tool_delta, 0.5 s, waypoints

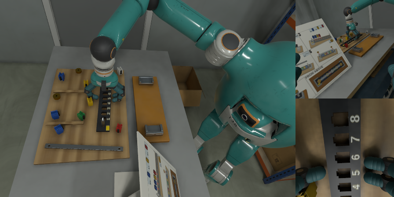R -78 578 441, 0 100 0, 100 0 8, 50, tips 0 -34 131, 12 33 132, -12 33 132. L 387 370 41, -80 20 56, 60 28 75, 126, tips 0 75 145, 12 -74 147, -12 -74 147. Base. Camera 1439, 12 78 62, 99 -15 0

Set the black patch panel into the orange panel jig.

R500500505500500500490t500505498i500494499m500495500 B500500500
